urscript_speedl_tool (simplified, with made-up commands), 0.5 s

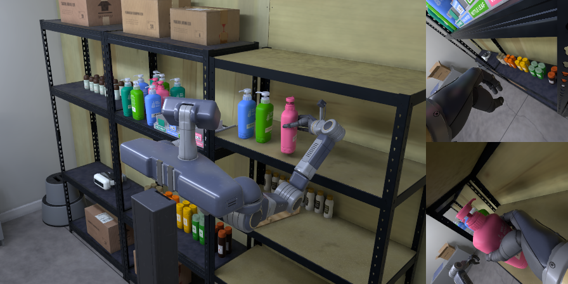R 320 582 1698, -87 23 45, 46 1 89, 83, tips 12 0 125, 21 99 126, 3 98 126, -13 97 122, -28 96 106. L -190 949 1952, -1 100 6, 27 6 -96, 12, tips 15 -33 124, 24 -60 125, 6 -60 125, -10 -40 66, -21 -39 60. Base. Camera 1139, 0 37 93, 100 0 0

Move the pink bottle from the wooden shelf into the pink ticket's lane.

right: speedl(in_tool([0.032, -0.135, 0.102, -0.48, 0.01, 0.11]), a=5)
right: rq_move(73)
right: set_thumb([0.002, -0.001, 0.000])
right: set_index([0.000, 0.000, 0.000])
right: set_middle([0.000, 0.000, 0.000])
right: set_ring([0.000, 0.000, 0.000])
right: set_little([0.000, 0.000, 0.000])
left: speedl(in_tool([0.000, 0.000, 0.000, 0.00, 0.00, 0.00]), a=5)
left: rq_move(222)
left: set_thumb([0.000, 0.000, 0.000])
left: set_index([0.000, 0.000, 0.000])
left: set_middle([0.000, 0.000, 0.000])
left: set_ring([0.000, 0.000, 0.000])
left: set_little([0.000, 0.000, 0.000])
set_base([0.000, 0.000, 0.000])
